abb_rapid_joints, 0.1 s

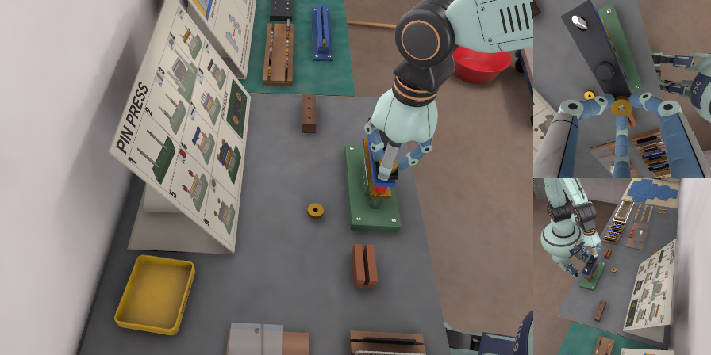R joints 17 -1 116 4 55 -167, 354 -106 143, 0 0 -100, -84 54 0, 24, tips 0 -21 146, 17 10 146, -17 9 146. Torso joints 155. Base. Camera 356 408 689, 25 -58 -78, -92 -39 0
MoveAbsJ [17.1,-1.0,115.5,4.4,54.6,-166.9], vmax, fine, tool0;
g_MoveTo 24.4;
Set_thumb [0.0,-21.4,146.3];
Set_index [17.4,9.8,146.0];
Set_middle [-16.8,9.4,146.3];
Set_torso [155.0];
Set_base [0.0,0.0,0.0];

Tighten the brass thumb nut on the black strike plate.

MoveAbsJ [17.1,-1.1,115.6,4.3,54.5,-150.2], vmax, fine, tool0;
g_MoveTo 8.4;
Set_thumb [0.0,-6.4,138.9];
Set_index [-1.7,-1.2,135.0];
Set_middle [3.8,-2.4,133.4];
